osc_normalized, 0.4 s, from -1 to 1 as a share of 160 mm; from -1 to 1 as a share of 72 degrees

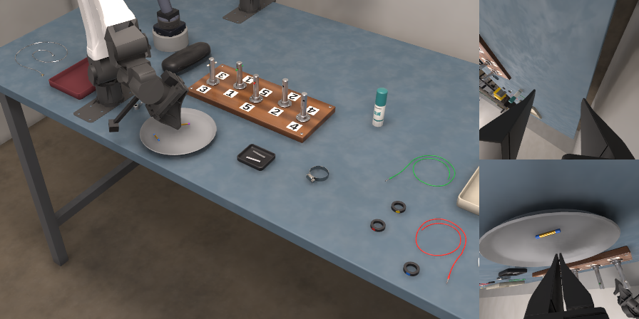R 292 -311 25, 34 56 -75, -86 52 0, 3. L 331 349 107, 44 -44 -78, 26 89 -36, 75. Camera 1127 -1141 905, -47 60 -65, 80 60 -3

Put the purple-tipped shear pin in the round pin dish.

[0.006, -0.011, -0.041, -0.003, -0.002, 0.000, 0.96, 0.000, 0.000, 0.000, 0.000, 0.000, 0.000, -1.00]
